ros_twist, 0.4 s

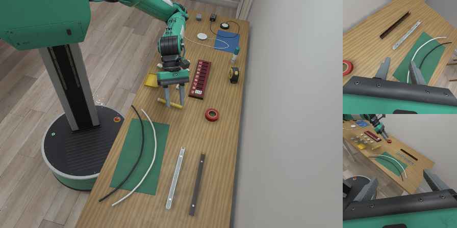R 578 -158 1224, -2 85 -53, 94 19 28, 110. L 426 386 977, 65 -8 -76, -3 -100 8, 45. Camera 978 116 1695, -56 26 -79, 34 94 8

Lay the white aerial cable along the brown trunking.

right_twist: {linear: {x: 0.000, y: -0.001, z: 0.000}, angular: {x: 0.00, y: 0.00, z: 0.00}}
right_gripper: {position: 0.110}
left_twist: {linear: {x: -0.024, y: -0.123, z: -0.210}, angular: {x: 0.15, y: 0.16, z: -0.28}}
left_gripper: {position: 0.035}
